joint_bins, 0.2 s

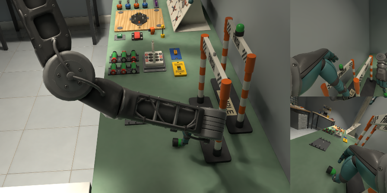R joints 13 28 -25 60 85 -75 -95, 399 -236 60, -19 19 -96, 9 98 17, 28, tips 15 17 124, 15 76 126, 6 43 74, -10 40 66. L joints 12 23 -20 113 54 -58 1, 509 53 380, 3 -53 -85, -81 48 -33, 96, tips 15 12 123, 21 -106 124, 4 -106 125, -13 -107 122. Torso joints 685. Camera 285 -943 757, 0 79 -61, 100 -4 -5

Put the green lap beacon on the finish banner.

133 121 126 111 127 129 119 74 128 128 128 128 128 128 128 128 128 128 128 128 128 128 128 128 128 128 128 255 128 128 128 128 128 128 128 128 128 128 128 128 128
